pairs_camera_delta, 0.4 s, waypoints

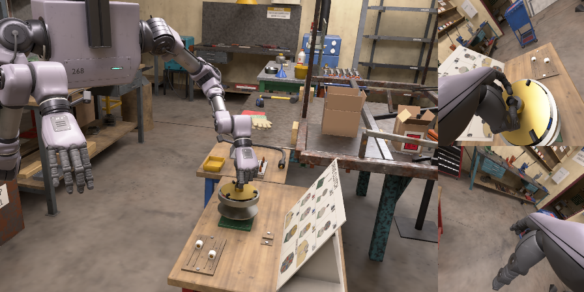R -314 64 851, -4 93 36, 58 31 -75, 96, tips 15 -12 123, 26 105 124, 5 106 125, -16 106 122, -40 102 103. L 78 143 1389, -5 93 37, -20 -37 91, 14, tips 16 -26 108, 23 -66 109, 5 -43 65, -12 -41 58, -27 -39 53. Base. Camera 778, 4 -93 -36

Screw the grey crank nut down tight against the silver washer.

R: position x=+0 y=+0 z=+0 rotation rx=-0.1 ry=+0.0 rz=+0.0 | L: position x=+0 y=-1 z=+3 rotation rx=+1.9 ry=-46.1 rz=-18.4 grip=-1 thumb thumb_x=+0 thumb_y=+0 thumb_z=+0 index index_x=+0 index_y=+0 index_z=+0 middle middle_x=+0 middle_y=+0 middle_z=+8 ring ring_x=+0 ring_y=+1 ring_z=+7 little little_x=+0 little_y=+1 little_z=+5 | base forward=+0 left=+0 turn_left=+0.0
